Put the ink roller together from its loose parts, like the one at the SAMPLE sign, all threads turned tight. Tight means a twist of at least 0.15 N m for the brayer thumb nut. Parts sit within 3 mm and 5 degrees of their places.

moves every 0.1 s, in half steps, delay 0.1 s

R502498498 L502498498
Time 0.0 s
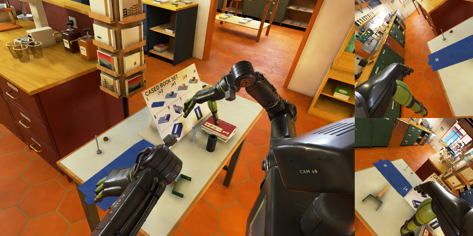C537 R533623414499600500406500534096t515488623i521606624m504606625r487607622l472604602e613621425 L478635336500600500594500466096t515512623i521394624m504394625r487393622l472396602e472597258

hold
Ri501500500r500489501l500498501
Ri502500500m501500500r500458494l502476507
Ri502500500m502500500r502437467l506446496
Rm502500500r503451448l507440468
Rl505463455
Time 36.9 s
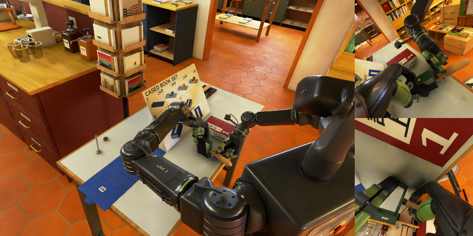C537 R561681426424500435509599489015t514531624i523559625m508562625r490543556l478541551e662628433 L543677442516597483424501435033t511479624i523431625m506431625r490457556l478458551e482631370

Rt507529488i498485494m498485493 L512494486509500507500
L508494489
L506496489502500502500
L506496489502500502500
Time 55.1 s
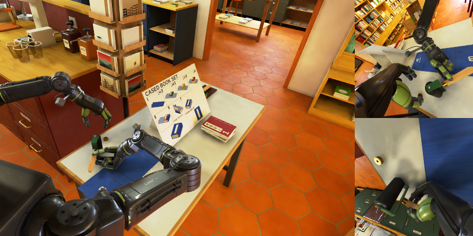C537 R431681415400500491500600501015t515530624i524559625m505560625r490543556l478541551e518631357 L428657441501600499401501487054t515488625i524418626m506419625r490460566l478461560e335619412

L506562538502490502500
L504576524502490500500
L501572516502492500500
L502558512502494500500
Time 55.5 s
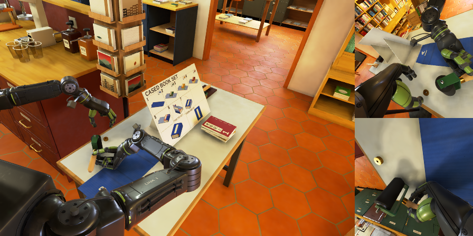C537 R431681415400500491500600501015t515530624i524559625m505560625r490543556l478541551e518631357 L430669451501600499402500480054t515488625i524418626m506419625r490460566l478461560e340624412

L501534506502496500500
L500512500
hold
hold
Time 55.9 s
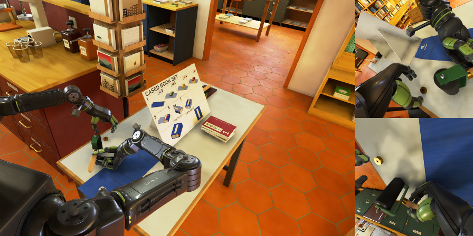C537 R431681415400500491500600501015t515530624i524559625m505560625r490543556l478541551e518631357 L430678453500600500403500477054t515488625i524418626m506419625r490460566l478461560e341628412

hold
L500510500t500494500i500506500m500505500
L500524500t500490500i500510500
L502540498t500496500i500506500m500505500e508514499
L500550498500498502500t500496500i500505500m500505500
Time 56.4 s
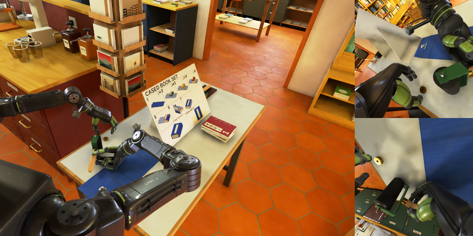C537 R431681415400500491500600501015t515530624i524559625m505560625r490543556l478541551e518631357 L430680453501600500403501477045t515483625i524424626m506422625r490460566l478461560e341629412

L500546498t500497500m500505500
L500532498t500493499i499506499m500503499r500500499l500500499
L500518498t500498500i500501500m500502500r500500501l501500500
Rt502529488 L500510498i500499500r500500501
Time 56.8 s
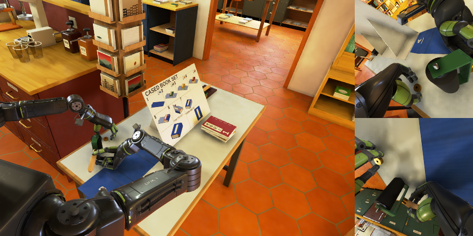C537 R431681415400500491500600501015t515530624i524559625m505560625r490543556l478541551e518631357 L430689454500600500403500476034t515478624i524430626m506428625r490460566l478461559e343633411

hold
Lt499500500i500498500
hold
Lt499500500i500498500
